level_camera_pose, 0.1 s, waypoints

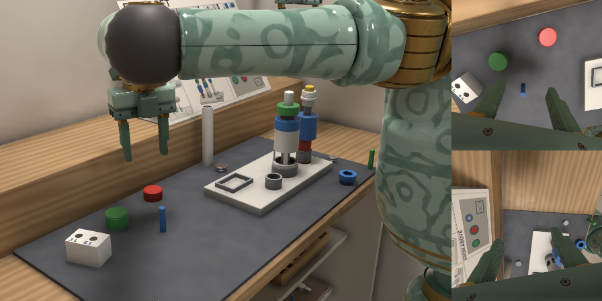R 183 184 1250, 0 100 0, 93 0 -36, 68. L -145 335 819, 1 100 0, 90 -1 44, 58. Base. Camera 483, 0 38 93, 100 -1 0
R546546562500600500593500464068 L464584455501600500590499544058 B500500500

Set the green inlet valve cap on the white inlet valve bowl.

L450600447500600500589500545058
